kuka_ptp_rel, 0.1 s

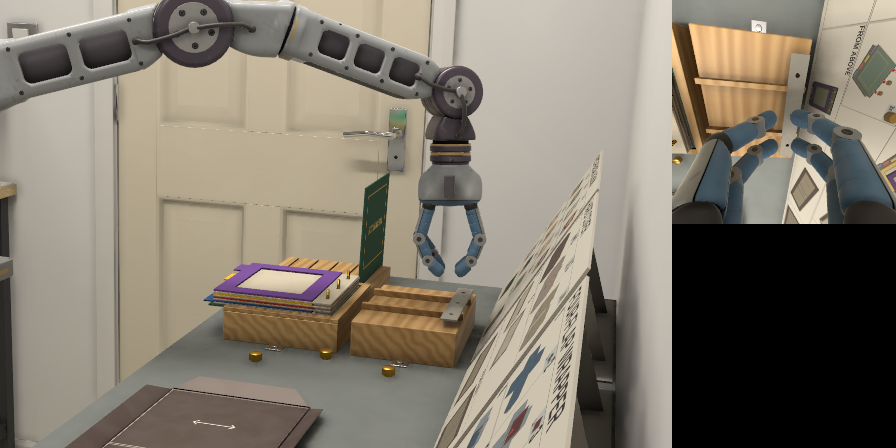R joints 65 67 42 -6 70 19, 564 -719 941, -8 -7 -99, 14 -99 6, 14, tips 18 -15 147, 18 15 147, -18 15 147, -18 -15 147. Torso joints 461. Camera -889 -939 1304, 94 26 -21, 27 -96 4

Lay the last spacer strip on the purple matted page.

PTP_REL {A1 0.48, A2 2.74, A3 -5.21, A4 1.65, A5 3.02, A6 0.59}
